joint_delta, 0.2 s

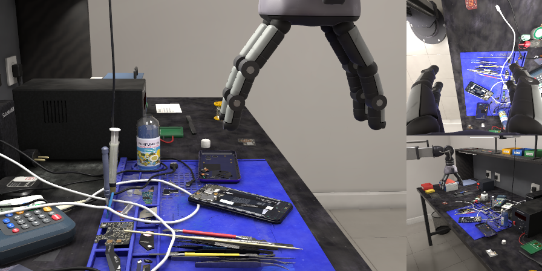R joints -72 88 72 0 -90 -18, 251 607 983, 0 0 -100, 0 100 0, 126, tips 18 -74 147, 18 74 147, -18 74 147, -18 -74 147. Torso joints 899. Camera -198 742 1087, 96 -7 -27, -7 -100 1

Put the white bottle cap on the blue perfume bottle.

T478
